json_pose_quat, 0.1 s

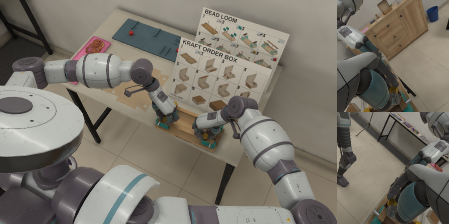R 544 -205 901, 0 0 -100, -24 97 0, 14, tips 21 41 153, 34 75 155, 8 75 154. L 541 -11 899, 0 0 -100, 15 99 0, 13, tips 25 -41 153, 34 -75 154, 8 -75 154. Base. Camera -41 -398 2068, 45 28 -85, 47 -88 -5
{"right": {"position": [0.544, -0.205, 0.901], "rotation": [0.001, 0.119, -0.993, 0.000], "gripper": 0.014, "thumb": [0.021, 0.041, 0.153], "index": [0.034, 0.075, 0.155], "middle": [0.008, 0.075, 0.154]}, "left": {"position": [0.541, -0.011, 0.899], "rotation": [0.000, 0.076, 0.997, 0.002], "gripper": 0.013, "thumb": [0.025, -0.041, 0.153], "index": [0.034, -0.075, 0.154], "middle": [0.008, -0.075, 0.154]}, "base": [0.000, 0.000, 0.000]}

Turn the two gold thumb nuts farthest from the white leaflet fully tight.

{"right": {"position": [0.545, -0.205, 0.901], "rotation": [0.000, 0.118, -0.993, 0.000], "gripper": 0.000, "thumb": [0.024, 0.066, 0.144], "index": [0.031, 0.062, 0.151], "middle": [0.008, 0.066, 0.149]}, "left": {"position": [0.541, -0.013, 0.900], "rotation": [0.000, 0.180, 0.984, 0.002], "gripper": 0.000, "thumb": [0.023, -0.066, 0.144], "index": [0.032, -0.065, 0.151], "middle": [0.008, -0.065, 0.149]}}
